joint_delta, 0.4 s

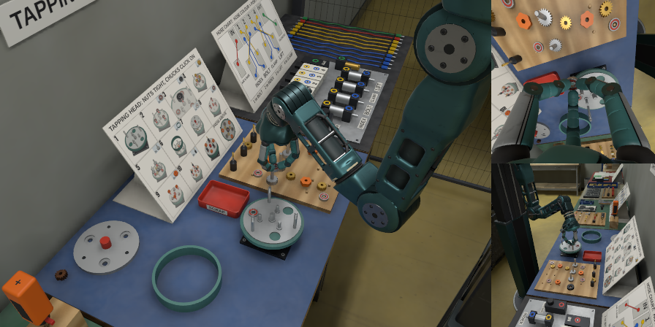R joints 5 -1 122 -18 -85 -157, 412 -64 134, 1 -1 -100, -84 54 -1, 11, tips 0 -13 151, 12 7 151, -12 7 151. Torso joints 827. Base. Camera -31 573 846, 47 -56 -68, -77 -64 -1

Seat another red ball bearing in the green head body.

R308421633408395604489t500508496i488493493m512493493 B500500500
